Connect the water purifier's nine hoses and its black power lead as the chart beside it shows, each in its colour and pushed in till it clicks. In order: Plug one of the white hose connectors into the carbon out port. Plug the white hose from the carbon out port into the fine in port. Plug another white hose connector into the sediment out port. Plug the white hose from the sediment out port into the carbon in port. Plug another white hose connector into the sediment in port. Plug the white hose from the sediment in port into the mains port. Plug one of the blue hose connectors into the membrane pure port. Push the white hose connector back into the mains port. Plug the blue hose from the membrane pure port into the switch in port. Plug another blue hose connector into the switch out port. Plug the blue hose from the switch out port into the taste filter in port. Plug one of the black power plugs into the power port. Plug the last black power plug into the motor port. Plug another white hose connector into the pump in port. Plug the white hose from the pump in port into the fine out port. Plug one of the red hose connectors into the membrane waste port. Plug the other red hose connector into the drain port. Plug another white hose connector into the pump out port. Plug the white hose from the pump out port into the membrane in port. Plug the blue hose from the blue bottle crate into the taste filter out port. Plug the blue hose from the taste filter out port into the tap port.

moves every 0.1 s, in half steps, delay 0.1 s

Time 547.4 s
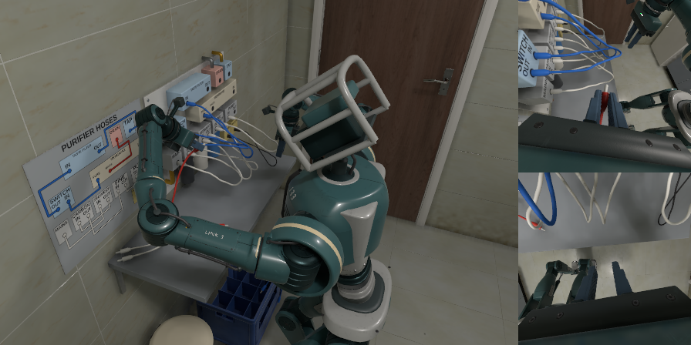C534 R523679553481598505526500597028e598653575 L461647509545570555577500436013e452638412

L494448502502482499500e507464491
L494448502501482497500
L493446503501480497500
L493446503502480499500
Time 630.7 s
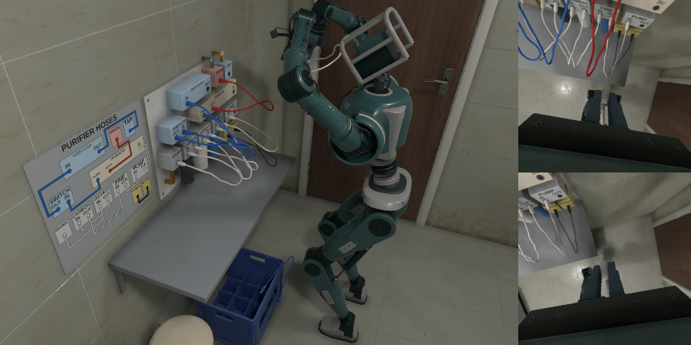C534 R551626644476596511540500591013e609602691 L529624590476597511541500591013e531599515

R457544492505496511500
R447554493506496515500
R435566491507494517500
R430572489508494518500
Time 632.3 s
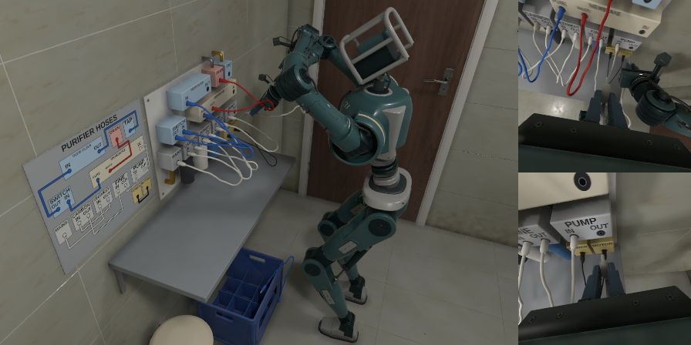C534 R494680637432571518526500597013e576622684 L522634600456588518538500592013e530600518

R477506512502500504500
R487504506e497498497
R494502502
hold
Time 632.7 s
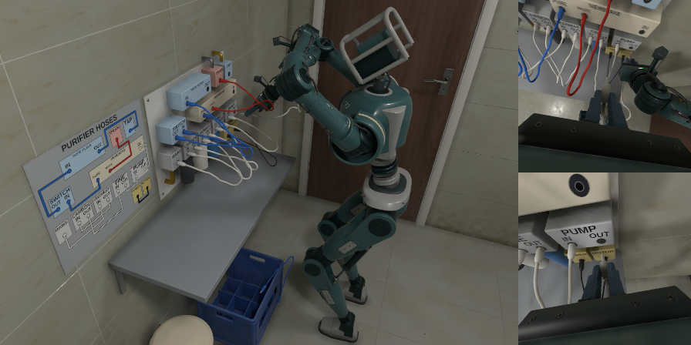C534 R490681639431570519526500597013e575623683 L522633600456588518538500592013e530600518

hold
hold
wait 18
R496498500500504500500
R492498501500508500500
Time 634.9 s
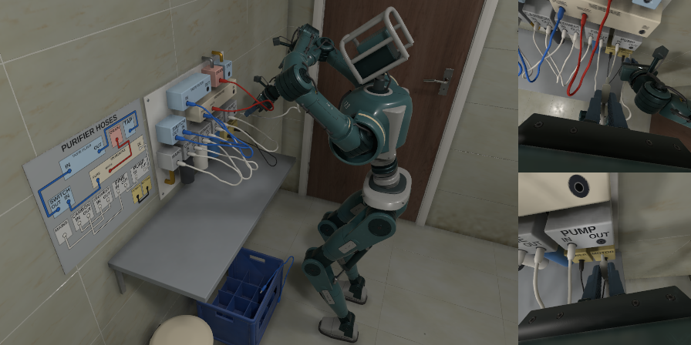C534 R490681639431570519526500597013e575623684 L522633600456588518538500592013e529600518

R489498500500510500500
R489496500500510500500
R489496500500510500500
R488496503500510500500
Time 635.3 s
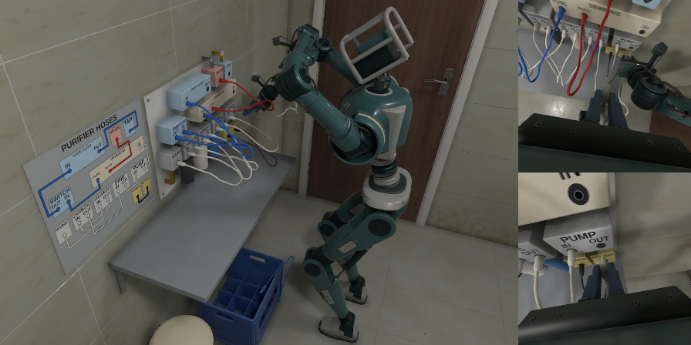C534 R488680639433570524533500594013e573623681 L522633600456588518538500592013e530600518

R486498504500508500500
R486498504500506500500
R486500504
R487500506
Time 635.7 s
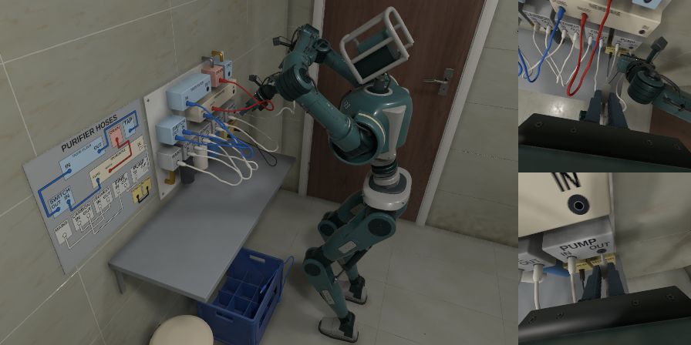C534 R485680640434570527538500592013e571623678 L522633600456588518538500592013e530600518

R487500506
R489498505
hold
R496500502
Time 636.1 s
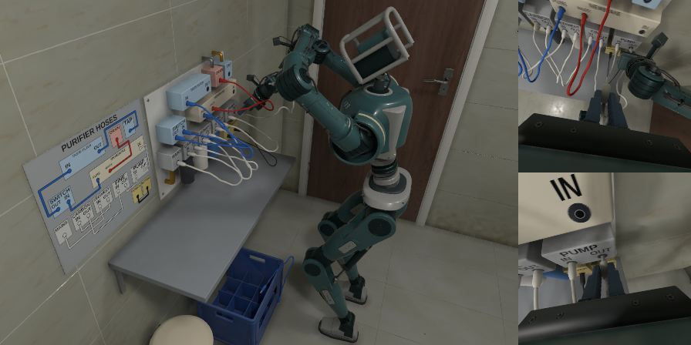C534 R483680641435571527538500592013e570624678 L522633600456588518538500592013e530600518

hold
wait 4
R493500503
R487500506
R482500508
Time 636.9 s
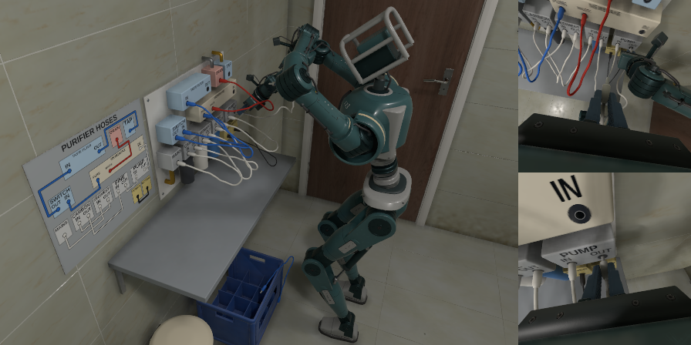C534 R483680641435571527538500592013e570624678 L522633600456588518538500592013e530600518

R482500508
R480500509
R478500510
R482500508
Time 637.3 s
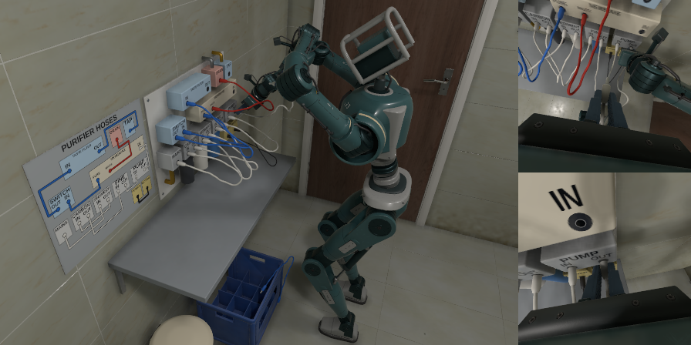C534 R480680642435571527538500592013e569625677 L523633600456588518538500592013e530600518

hold
hold
R485500506e500496496
R489500505
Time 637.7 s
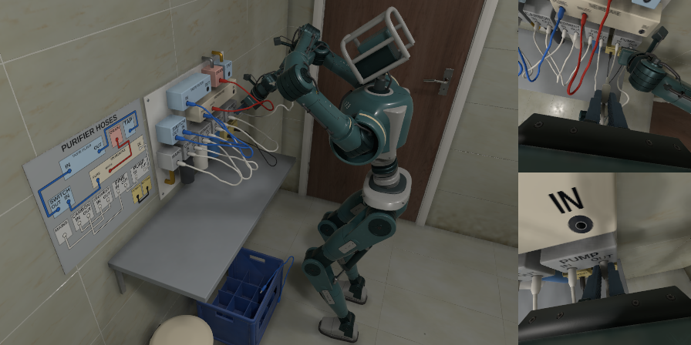C534 R480680642435571527538500592013e569625677 L523633600456588518538500592013e530600518

R493500503
R496500502
R500500500
R504500498
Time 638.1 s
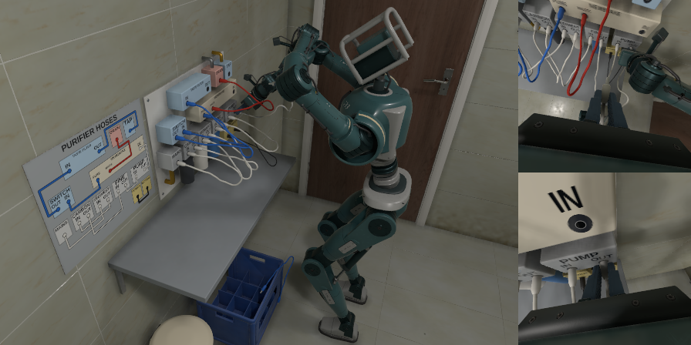C534 R480680642434571527538500592013e570625677 L522633600456588518538500592013e530600518

hold
hold
hold
R501500497500500500515
R499498498
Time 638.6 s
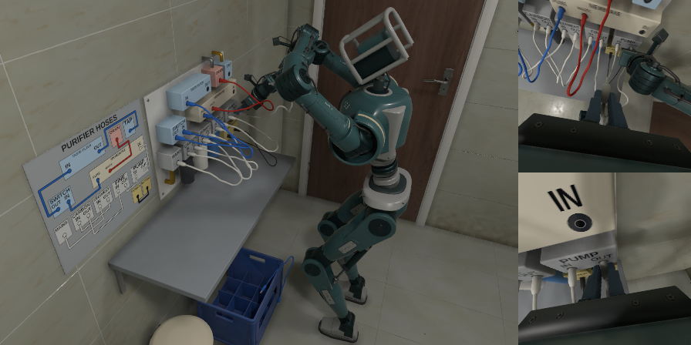C534 R480680642434570527538500592013e570625677 L522634600456588518538500592013e530600518

hold
R502498499
R511488495499500498500
R525472492498500496500
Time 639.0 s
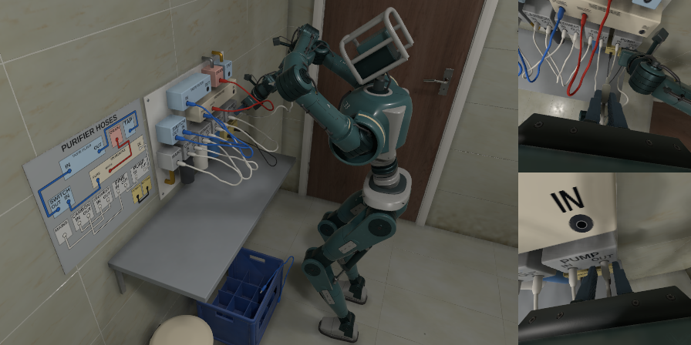C534 R481679642434570527538500592028e570624677 L522634600456588518538500592013e530600518

R536458487498498496500
R545454487498498494500
R557462501496498491500e538468523
R571474524494498487500
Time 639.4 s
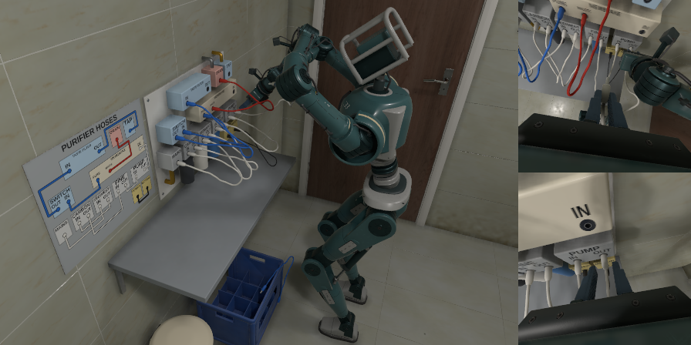C534 R488672639436572525537500593028e574620679 L522633600456588518538500592013e530600518

R581492546493498483500
R584508559494496481500
R585516566494496481500
R587516565494496481500e581514561
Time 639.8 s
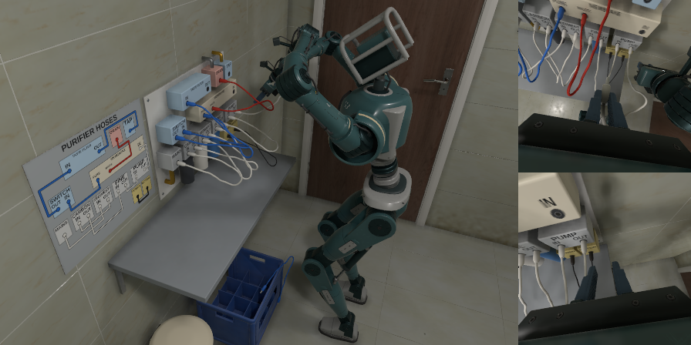C534 R506669649445581520534500594028e590619694 L522634600456588518538500592013e530600518

R590516562492496482500e587516554
R593516558494496481500
R595516555495496483500
R598514551495496483500
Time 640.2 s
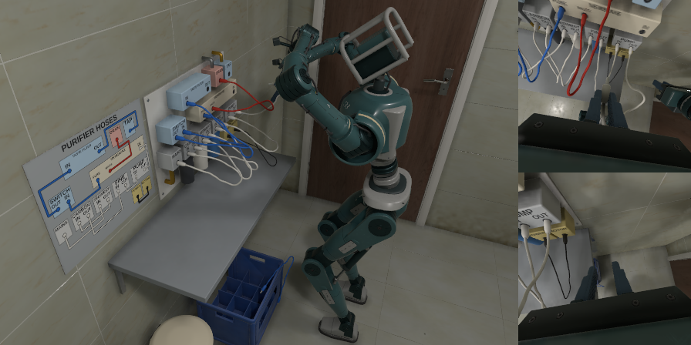C534 R523672661453587515532500595028e604622703 L522634600456588518538500592013e530600518

R599514549495496483500
R600512546495496483500
R601514543495496483500
R601512543495496483500
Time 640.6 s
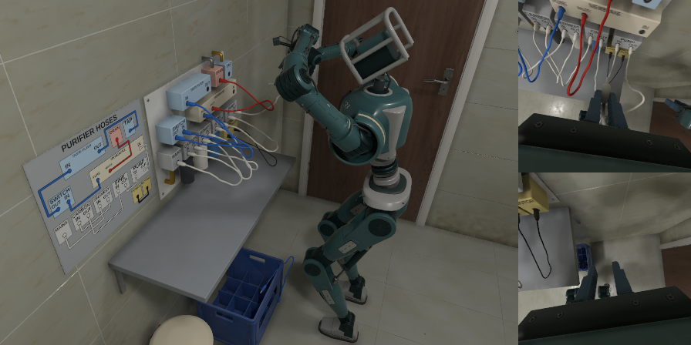C534 R547675673464593510528501596028e629633711 L522633600456588518538500592013e530600518

R603512541495498483500
R602512539496498485500
R594510536496496486500
R583508532498496486500
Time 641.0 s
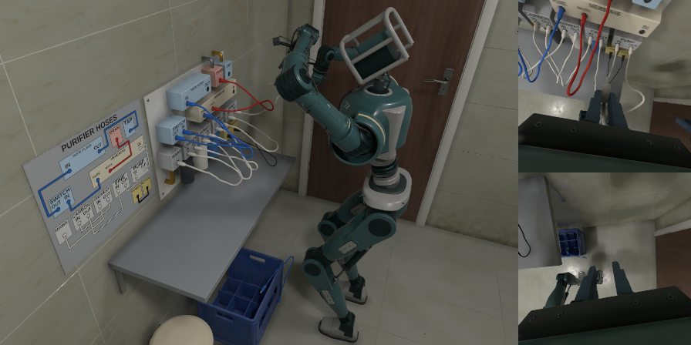C534 R568678681474596506526501597028e648646711 L522633600456588518538500592013e530600518

R568508525499498487500
R549506518498500490500 L499502503
R526504510 L490508513501500502500
R509502505 L482518525502502504500
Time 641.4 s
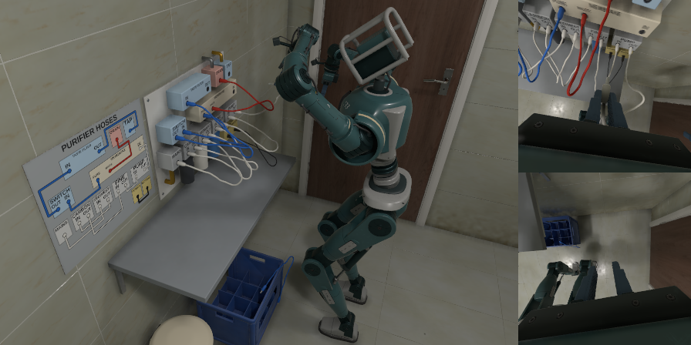C534 R581679686481598504525500597028e657653709 L522634600456588518538500592013e529600519

L474530540502504506500
L467536549505506507500
L461542560506506508500
L455546567507506510500
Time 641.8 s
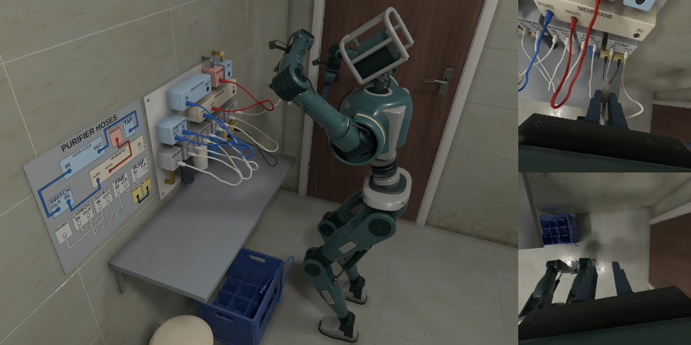C534 R581679687482598505525500597028e657653709 L516640609453586521541500591013e526603526

L455550572505508511500e484518548
L454550570505508511500e486518548
L451550569507508510500e486524548
L451548567507508510500
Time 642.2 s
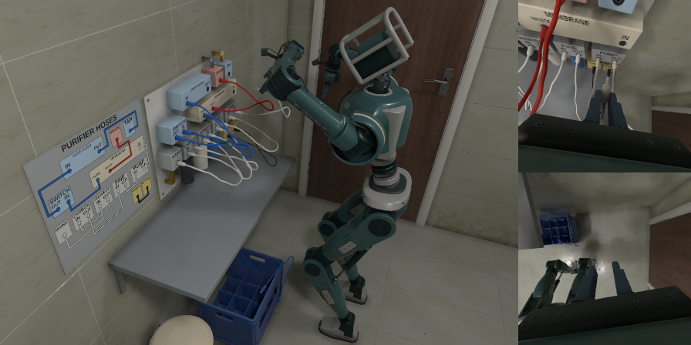C534 R581679687482598505525500597028e657653709 L506651624448581527546500589013e522608537

L448540555506506508500
L447528543505504507500
L455518526
L468512516
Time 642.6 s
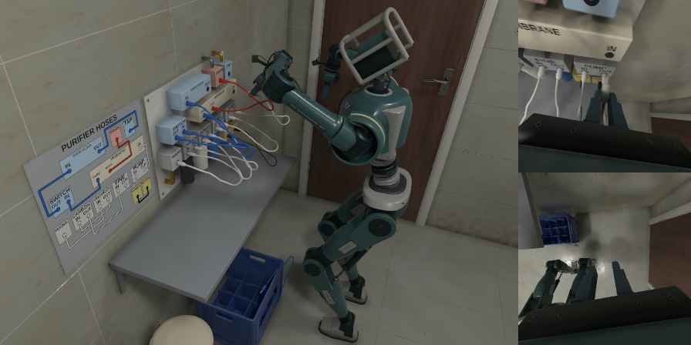C534 R581679687482598505525500597028e656653709 L496658634445578531549500587013e520613542

L480506509
L489502505
L494500502
L498500501
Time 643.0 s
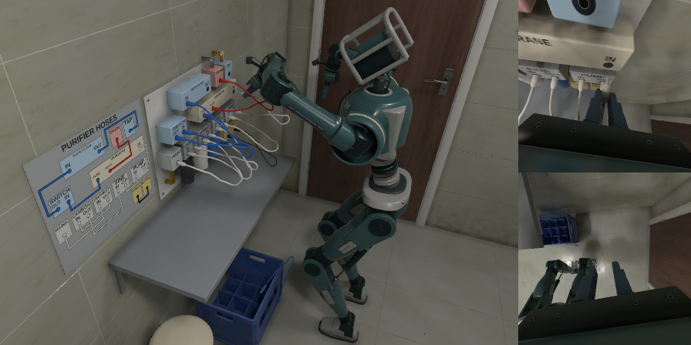C534 R581679687482598505525500597028e656653709 L491660637445577532550499587013e518615544

hold
hold
L496498502500496500500
L491498504500492500500
L490498507497488499500
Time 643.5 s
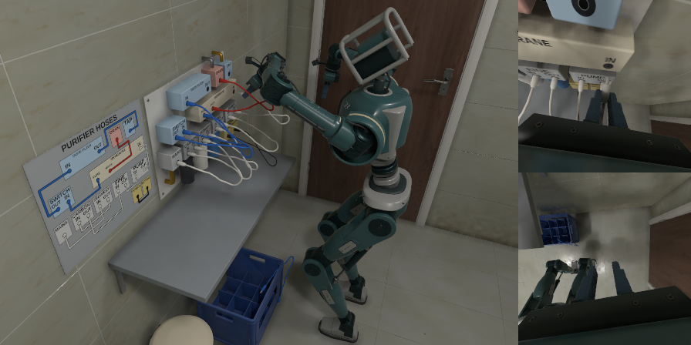C534 R581679687482598505525500597028e656653709 L490660637444577531548499588013e519615546

L488498507497488499500
L488498507500488500500
L485500506500490500500e508496518
L483500507
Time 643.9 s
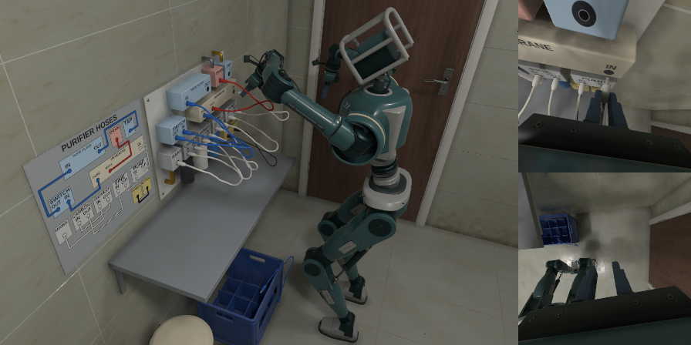C534 R581680687482598505525500597028e656653709 L488660639443578526541500591013e520615549

L485498506500498500500
L485500506
L483500505
hold
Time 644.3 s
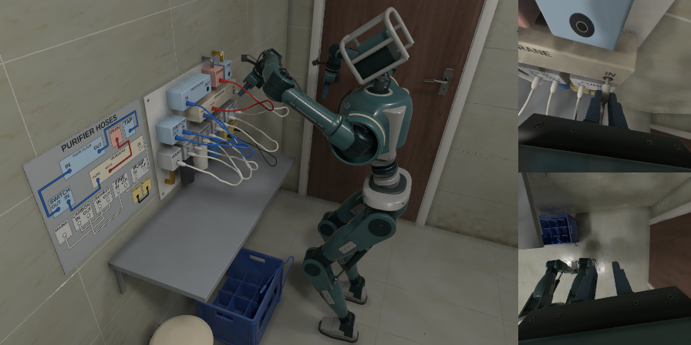C534 R581679687482598505525500597028e657653709 L485659640442578524538500592013e520615552

hold
hold
hold
L490502502
L483502505
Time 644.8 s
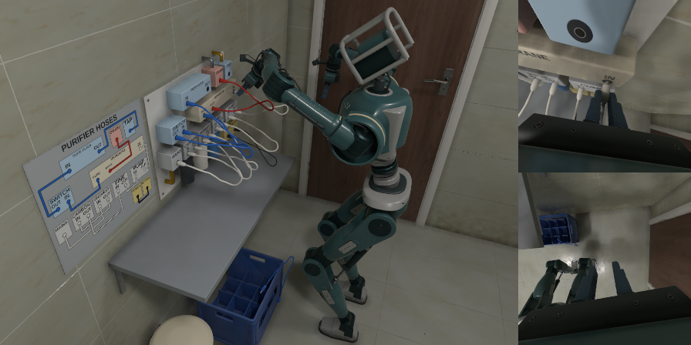C534 R581679687482598505525500597028e656653709 L484659640442578524539500592013e520616552

L479502507
L475502508
L473502509
L472504510
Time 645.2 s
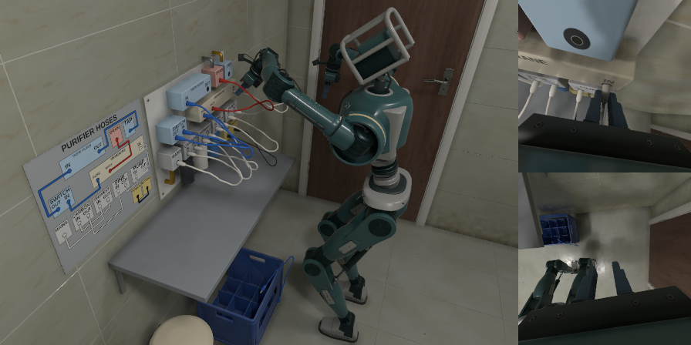C534 R582679686481598505525500597028e656653709 L483659641443579523538500592013e520617554

hold
L472504510
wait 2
L477504508
L483504505
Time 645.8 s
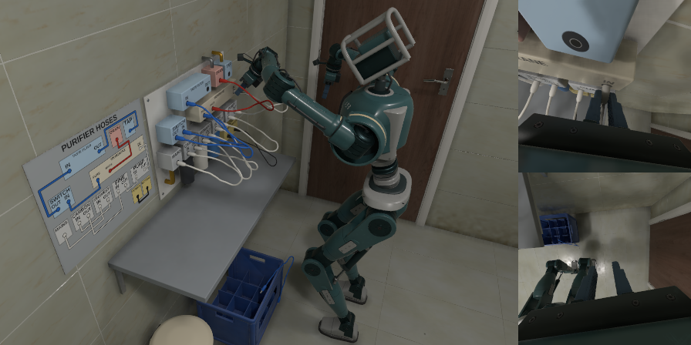C534 R582679686481598505525500597028e657653709 L483659641444579523538500592013e520617554

L488504503
L494504501
L499504498
L503502497
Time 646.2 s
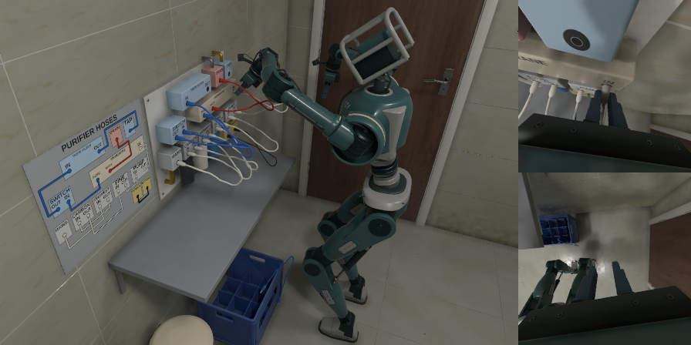C534 R581679687482598505525500597028e656653709 L483659641442578524538500592013e520617553

L506502498
hold
hold
L504500498500500500515
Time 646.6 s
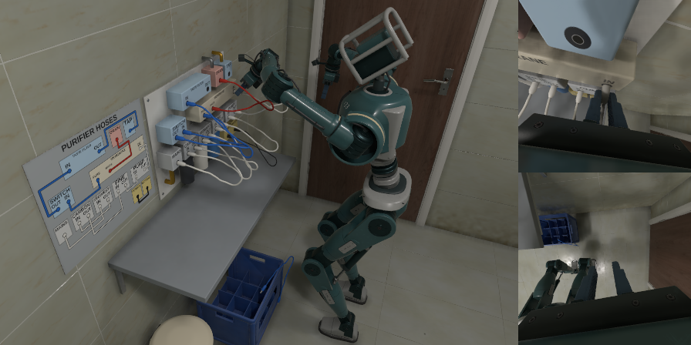C534 R581680687482598505525500597028e656653709 L483659641442577525539500592013e520616552

L502500499
L500498500
L500496500
L511486495
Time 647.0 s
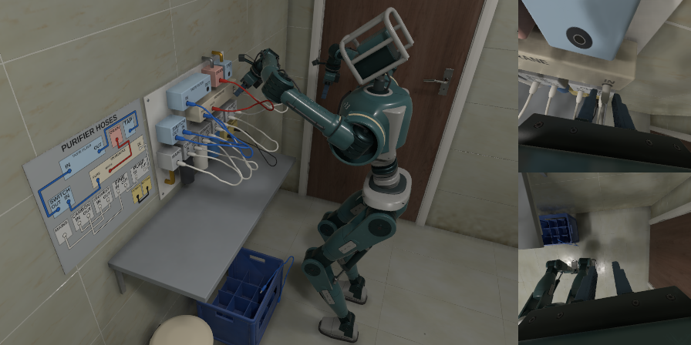C534 R581679687482598505525500597028e656653709 L483659641442577525538500592028e520616552

L524472490499500498500e511476491
L535458485498502496500
L539452479
L542450467498502494500
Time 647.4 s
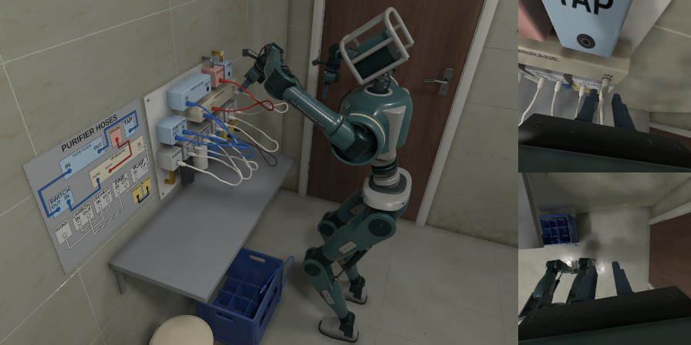C534 R581679687482598505525500597028e656653709 L489651638443578525539500592028e522611549

L541450449497502493500
L538452431497502493500
L533458416494502492500e504476424
L531460406494502492500e506480419
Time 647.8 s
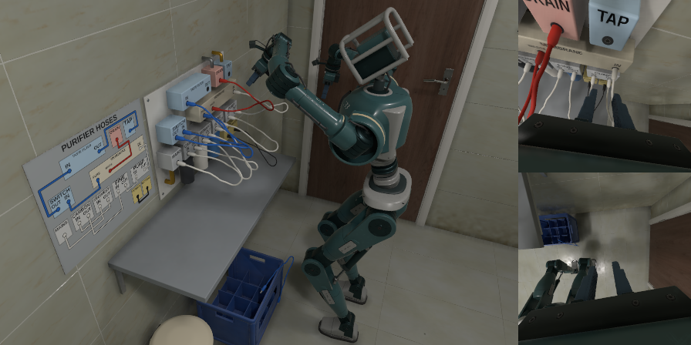C534 R581680687482598504525500597028e657653709 L497642627447581524541500591028e523607541

L531460406496504491500e507488416
L531462406495504489500e511494419
L531464404495502489500
L532468401493502490500
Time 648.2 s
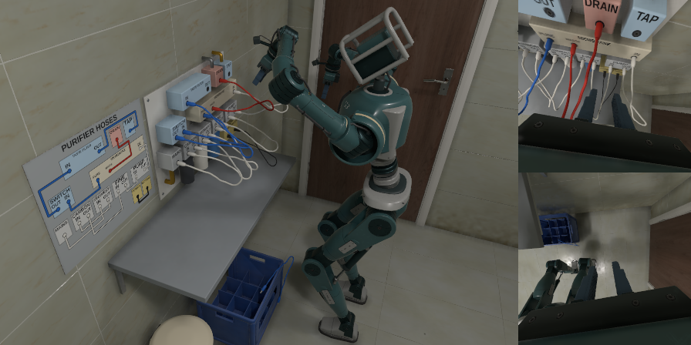C534 R581680687482598504525500597028e657653709 L505633604454586522543500590028e526604519

L531476400493504490500
L527490397493504490500
L525504396495502489500
L523518396495502489500e517534414
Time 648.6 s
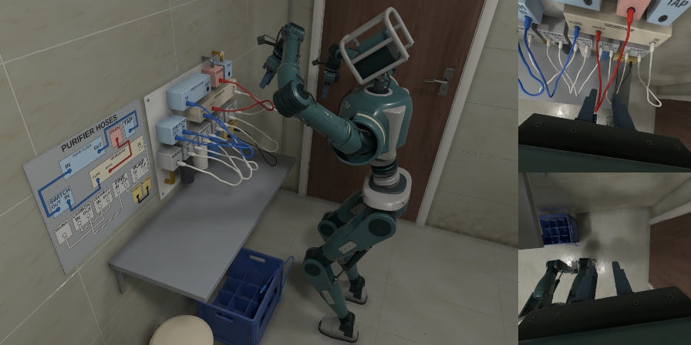C534 R581679687482598504525500597028e657653709 L510630585459589520545500589028e528607506

L519530398493504490500e520540415
L516542401493504490500
L513550405493502490500
L511558410493502490500
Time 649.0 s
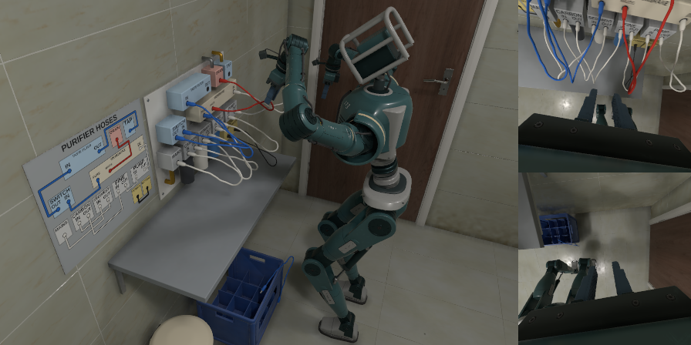C534 R581679687482598505525500597028e657653709 L515638561467593518547500588028e533620484

L510566413493502490500
L508570418493502490500
L505574421494502492500
L504576424494504492500
